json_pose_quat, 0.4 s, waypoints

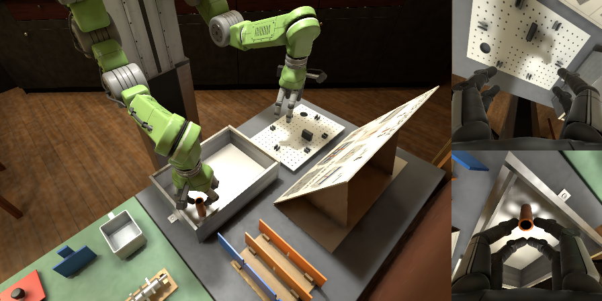R 451 -209 76, -9 12 -99, -79 -62 0, 22, tips 18 -20 146, 18 19 146, -18 7 143, -18 -7 143. L 410 193 128, -1 0 -100, 40 -92 0, 100, tips 18 59 147, 18 -57 147, -18 -57 147, -18 57 147. Base. Camera 801 -383 660, -54 42 -73, 66 75 -6
{"right": {"position": [0.451, -0.209, 0.076], "rotation": [0.034, -0.897, 0.435, 0.065], "gripper": 0.022, "thumb": [0.018, -0.020, 0.146], "index": [0.018, 0.019, 0.146], "middle": [-0.018, 0.007, 0.143], "ring": [-0.018, -0.007, 0.143]}, "left": {"position": [0.410, 0.193, 0.128], "rotation": [0.000, 0.979, 0.202, -0.006], "gripper": 0.100, "thumb": [0.018, 0.059, 0.147], "index": [0.018, -0.057, 0.147], "middle": [-0.018, -0.057, 0.147], "ring": [-0.018, 0.057, 0.147]}, "base": [0.000, 0.000, 0.000]}

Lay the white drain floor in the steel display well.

{"right": {"position": [0.470, -0.246, 0.125], "rotation": [0.025, -0.899, 0.435, 0.050], "gripper": 0.035, "thumb": [0.018, -0.026, 0.147], "index": [0.018, 0.025, 0.146], "middle": [-0.018, 0.024, 0.146], "ring": [-0.018, -0.024, 0.146]}, "left": {"position": [0.420, 0.198, 0.123], "rotation": [0.005, 0.894, 0.448, -0.014], "gripper": 0.073, "thumb": [0.018, 0.048, 0.147], "index": [0.018, -0.039, 0.147], "middle": [-0.018, -0.039, 0.147], "ring": [-0.018, 0.039, 0.147]}}
